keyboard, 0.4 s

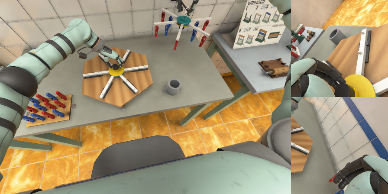R 157 235 511, 0 100 0, -71 0 70, 26, tips 13 20 105, 18 59 105, 3 59 105. L -154 465 431, -1 100 0, -100 -1 2, 30, tips 14 -19 104, 19 -61 105, 4 -61 105. Base. Camera 587, 1 88 47, 100 -2 0

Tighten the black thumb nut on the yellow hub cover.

R> a1 x1 L> d1 s1 q46 j1 z4 thumb 0 1 0 index -1 -1 0
